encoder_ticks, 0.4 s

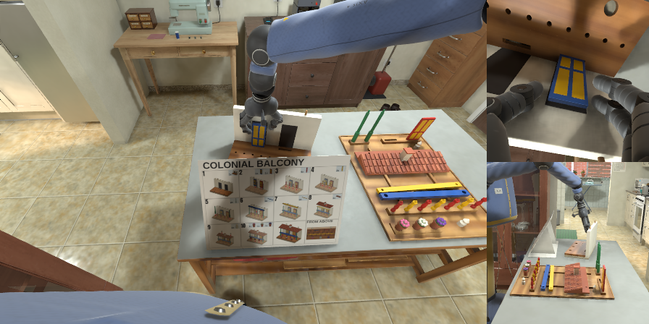R joints 107 1 -111 96 -64 -4 73, 764 219 929, 31 8 -95, -38 92 -4, 66, tips 0 -45 177, 15 43 178, -15 44 179. Torso joints 670. Base. Camera 130 28 1483, 60 25 -76, 38 -93 0
3261,2056,780,3141,1317,2000,2874,66,0,-45,177,15,43,178,-15,44,179,670,0,0,2048

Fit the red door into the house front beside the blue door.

3306,2095,802,3184,1300,2032,2876,67,0,-45,177,15,43,178,-15,44,179,671,0,0,2048
